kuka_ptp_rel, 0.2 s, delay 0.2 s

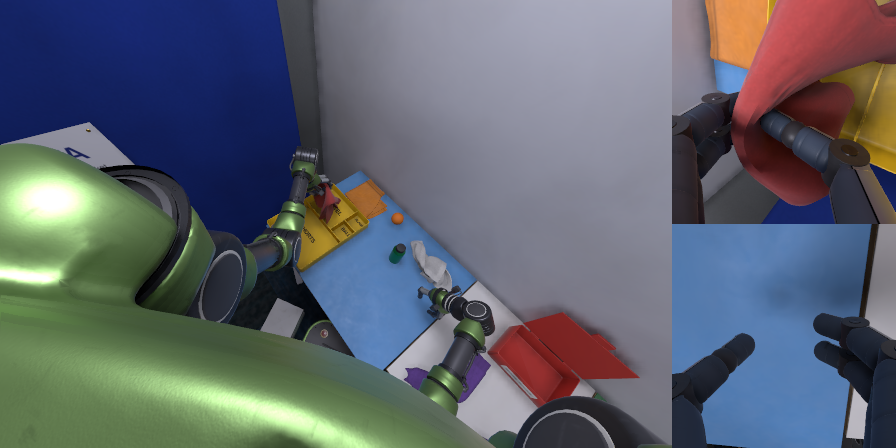R joints 19 -15 98 48 -79 91, 389 -223 92, 6 12 -99, -47 -87 -14, 44, tips 0 -31 145, 12 30 146, -12 30 146. L joints 16 24 73 -5 -102 -46, 643 341 203, 47 -26 -85, -74 41 -53, 3, tips 0 -8 140, 12 -28 146, -12 -29 146. Torso joints 793. Base. Camera 94 28 1001, 45 21 -87, 42 -91 0

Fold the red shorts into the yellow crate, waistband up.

L: PTP_REL {A1 -0.05, A2 0.32, A3 -3.03, A4 0.46, A5 3.24, A6 0.26}
L: GRIP(0.0)
